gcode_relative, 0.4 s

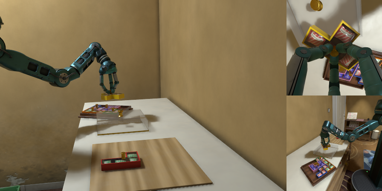R 653 -5 972, 1 -14 -99, -34 93 -14, 8, tips 0 -12 151, 11 6 152, -11 6 152. Base. Camera -93 -1305 1214, 58 79 -18, 80 -60 -3

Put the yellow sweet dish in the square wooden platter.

G91 G1 X-0.1 Y1.1 Z0.2 A-0.1 B-0.1 C0.0 S0.0
M100 (base) 32.7 0.9 4.2
